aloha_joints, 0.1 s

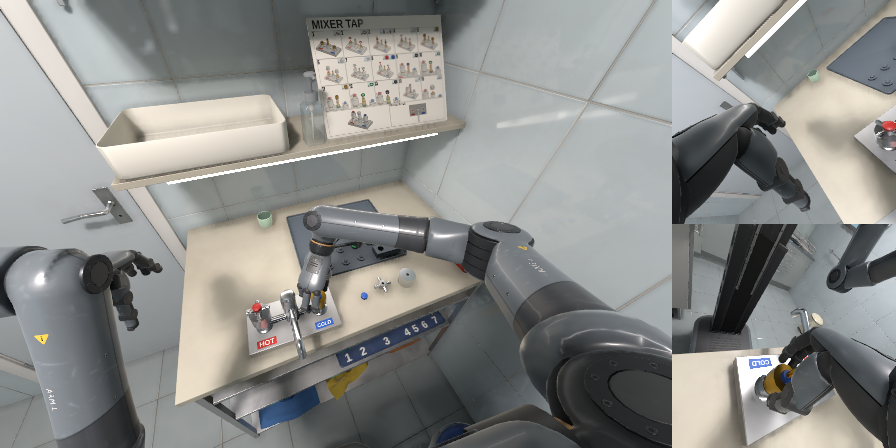R joints 56 42 -65 89 106 -82 -91, 480 -71 84, 0 1 -100, -78 62 1, 50, tips 17 14 124, 27 80 125, 6 80 125, -13 40 66. L joints 11 8 2 138 7 -112 7, 468 266 272, 0 0 -100, -100 0 0, 96, tips 17 13 122, 29 -106 123, 6 -107 125, -18 -107 121. Torso joints 761. Base. Camera 130 -23 682, 71 -19 -68, -26 -96 0
[0.185, 0.136, 0.029, 2.415, 0.116, -1.946, 0.125, 1.00, 0.017, 0.013, 0.122, 0.029, -0.106, 0.123, 0.006, -0.107, 0.125, -0.018, -0.107, 0.121, 0.979, 0.732, -1.134, 1.555, 1.858, -1.433, -1.585, 0.52, 0.017, 0.014, 0.124, 0.027, 0.080, 0.125, 0.006, 0.080, 0.125, -0.013, 0.040, 0.066, 0.761, 0.000, 0.000, 0.000]

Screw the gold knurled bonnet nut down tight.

[0.185, 0.136, 0.029, 2.416, 0.115, -1.947, 0.126, 1.00, 0.017, 0.013, 0.122, 0.029, -0.106, 0.123, 0.006, -0.107, 0.125, -0.018, -0.107, 0.121, 0.979, 0.732, -1.135, 1.555, 1.858, -1.433, -1.583, 0.50, 0.017, 0.014, 0.124, 0.027, 0.079, 0.125, 0.006, 0.079, 0.125, -0.013, 0.040, 0.066, 0.761, 0.000, 0.000, 0.000]
